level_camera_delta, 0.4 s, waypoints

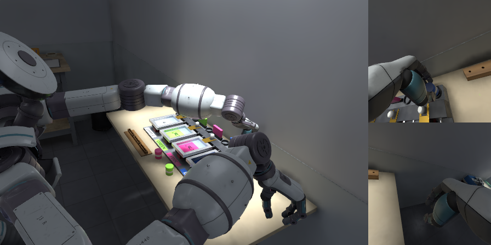R 298 581 546, 0 100 0, 97 0 -23, 26, tips 21 35 153, 34 81 154, 9 81 154. L 310 639 997, 0 100 0, -72 0 -70, 29, tips 22 -32 153, 30 -81 155, 5 -81 155. Base. Camera 1616, 2 46 89, 100 -4 0

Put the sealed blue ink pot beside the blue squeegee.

R500500500500500500501t500500500i500500500m500500500 L501511501501501501486t501487497i500509498m500505499 B500500500
